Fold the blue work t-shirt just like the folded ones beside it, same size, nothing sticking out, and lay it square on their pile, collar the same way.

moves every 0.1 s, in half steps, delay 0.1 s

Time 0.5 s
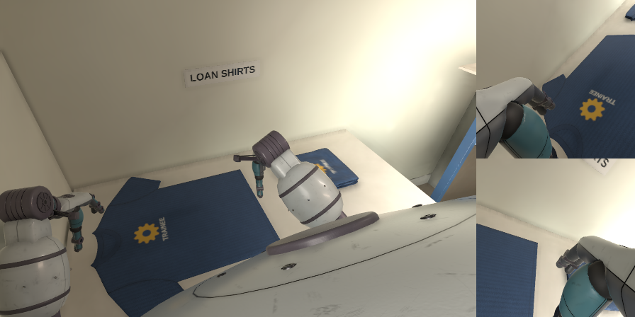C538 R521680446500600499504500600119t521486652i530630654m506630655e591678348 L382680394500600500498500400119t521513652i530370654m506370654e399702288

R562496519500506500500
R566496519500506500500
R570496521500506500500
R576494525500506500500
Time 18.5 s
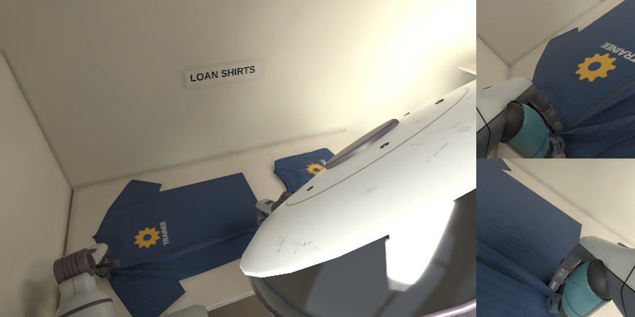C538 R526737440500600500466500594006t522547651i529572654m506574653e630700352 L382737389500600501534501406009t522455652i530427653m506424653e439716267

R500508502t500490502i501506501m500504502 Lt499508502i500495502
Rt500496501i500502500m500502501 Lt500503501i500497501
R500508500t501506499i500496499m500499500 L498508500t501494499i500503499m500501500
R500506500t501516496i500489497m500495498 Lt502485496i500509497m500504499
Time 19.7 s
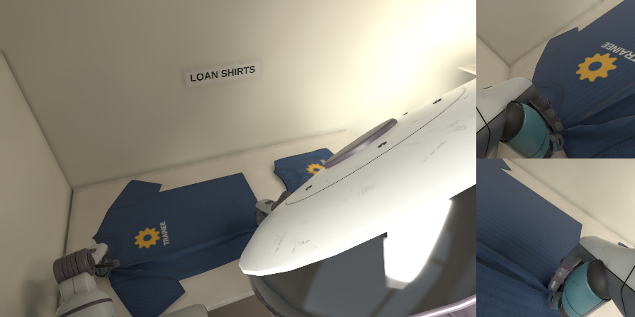C538 R526737440500600500466500594000t522552650i529571653m506570652e630700352 L382737389500600501534501406002t523450651i530429653m506428652e439716267

Rt500502500i500496499 Lt500493498i500505498m500502500
Rt500501500 Lt501488496i500509497m501504499
Rt500502499
Rt501510497i500491498m501498500 Lt502479492i499515495m501507498
R500508500t502519492i500485495m501495498 Lt503471486i499520491m500510496
Rt503528487i499480491m501492496 Lt503470486i499521491
R500508498t503530485i499478490m500491496 L500508500t503469486m500510496
hold
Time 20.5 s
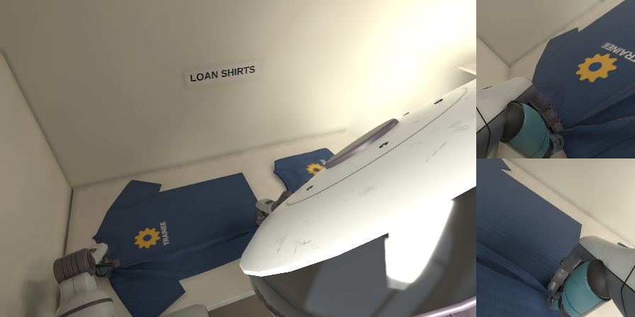C538 R526737440500600500466500594000t522551651i529570654m506569652e630700352 L382737389500600501534501406000t522450651i529430653m506429653e439716267

R500506500 Li500522491
Rt504530486i499477490m501492497 Lt504469485m501511495
Ri499477490 Li500523490
Lt504468485
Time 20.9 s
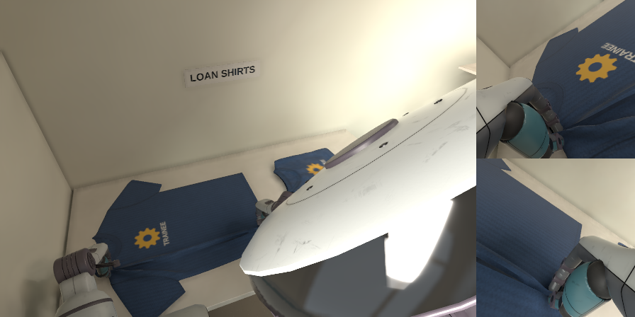C538 R526737439500600500466500594000t520552651i525571654m506567652e630700352 L382736389500600501534501406000t522450651i528429654m506430653e439716267

Rt506531485
Rt506531485i503476490m500492496 L498506500
R500508500
hold
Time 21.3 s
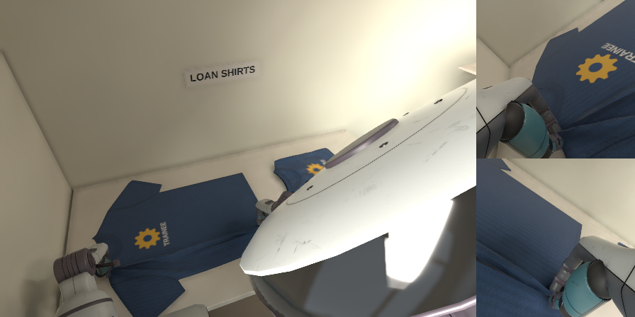C538 R526737439500600500466500594000t520552651i524571654m506567652e630700352 L382736389500600501534501406000t520450651i524429653m506431653e439716267

hold
hold
R500494504 L498494502
R498482508 L496482506
R496468512 L494468510
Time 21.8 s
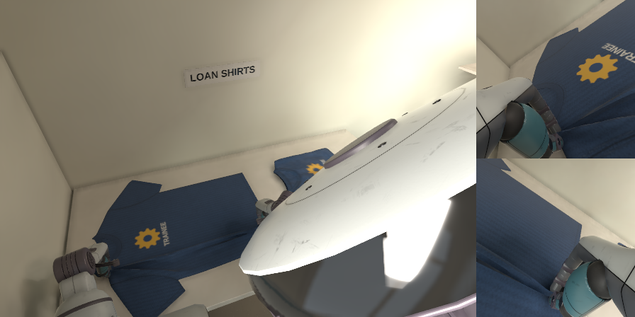C538 R526736440500600500466500594000t520552651i525571654m505567652e630700352 L382735389500600500534500406000t520450651i525429654m506431653e439716268

R496462510 L494462512498500500500
R496458512 L496458512
R494456514 L494456514
R494452516 L492452516
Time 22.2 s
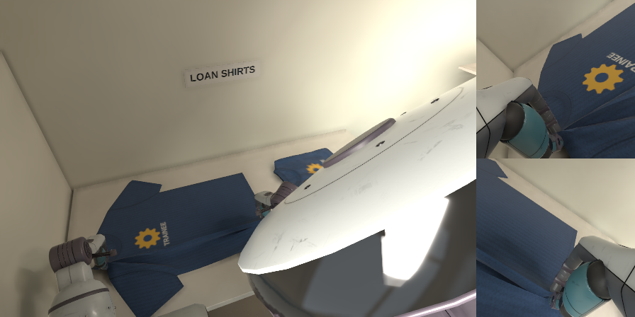C538 R525727443500600500466500594000t520552651i525571654m505567652e628698356 L381727392500600500534500406000t520450651i525429654m506431653e435714272

R492452518 L492452518
R492448522 L492448522
R492446524 L492448524
R492444526500498500500 L490446526
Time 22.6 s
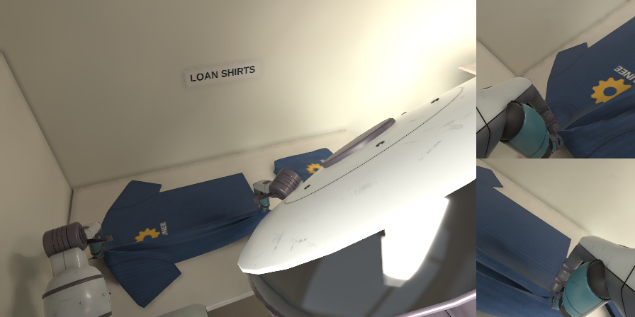C538 R523716447500600500466500594000t520552651i525571654m505567652e625696362 L379715396500600500534500406000t520450651i525429654m506431653e430711278

R492444526 L490444526e481480546
R490442528 L490442528
R490442530 L490442530
R490444530 L488444530
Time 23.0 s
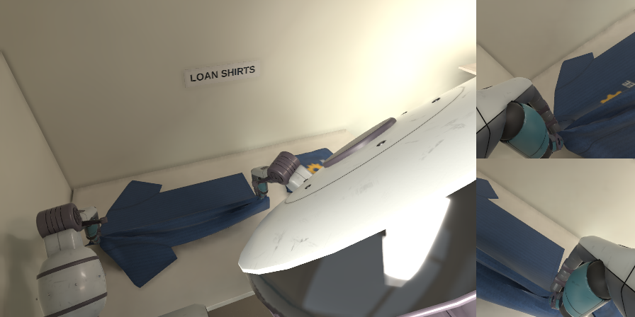C538 R521704453500600500466500594000t520552651i525571654m505567652e621692370 L377703402500600500534500406000t520450651i525429654m506431653e426707288

R488444530e479474542 L486444530
R488446532 L488446532
R489448534i504475490 L489448534
R488448532 L488450532
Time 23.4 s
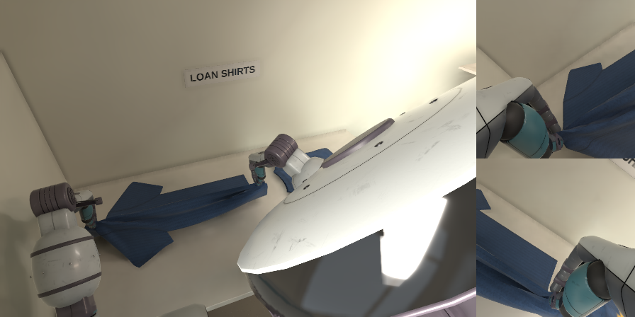C538 R519692460500600500466500594000t520552651i525571654m505567652e616687378 L375691409500600499534499406000t521450651i525429654m506431653e420701298

R488452532t506532485 L488454530
R490458530 L488456530
R490460528i503475489m501493497 L488460528
R490462526t506533484m501492497 L490464526
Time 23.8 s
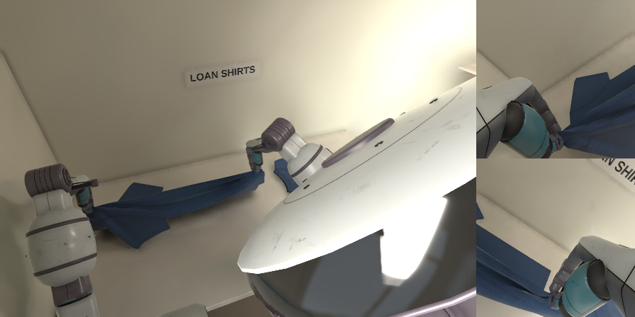C538 R516682467500600500466500594000t520551651i526570654m505566652e610682385 L372681416500600499534499406000t521450651i525429654m506431653e416694307

R492466524 L490468524
R492472522 L492470524
R494476520 L492476520
R496486512 L496486510
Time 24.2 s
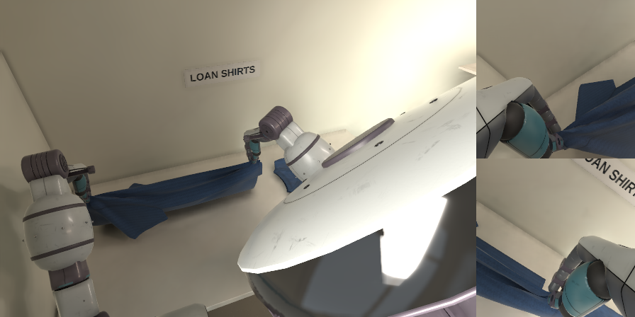C538 R514675472500600500466500594000t522552652i528570655m506564652e606677390 L371674421500600499534499406000t521450651i525429654m506431653e414688314

hold
hold
hold
L500500500
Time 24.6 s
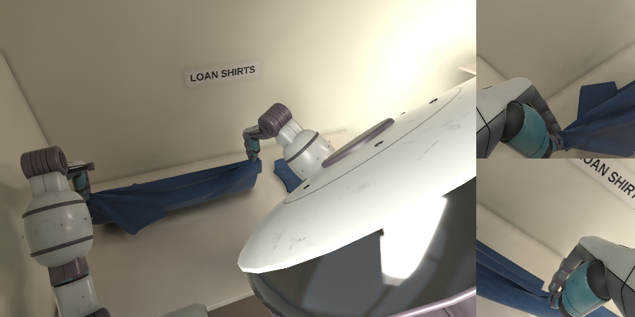C538 R514674473500600500466500594000t522552652i528570655m506564652e605676392 L370673422500600500534499406000t521450651i525429654m506431653e413687315

hold
hold
hold
hold
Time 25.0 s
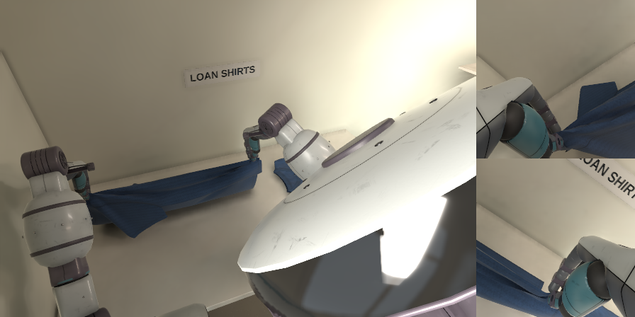C538 R514674473500600500466500594000t522552652i528570655m506564652e605676392 L370673422500600500534500406000t521450651i525429654m506431653e413687315

hold
hold
hold
hold
